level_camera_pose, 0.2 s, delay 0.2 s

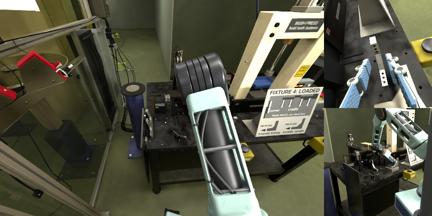R 375 534 522, 76 64 7, 9 0 -100, 37. Base. Camera 610, 0 65 76, 100 0 0
R594634380576564507509500400037 B500500500

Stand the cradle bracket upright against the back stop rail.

R600639380576565507509500400037
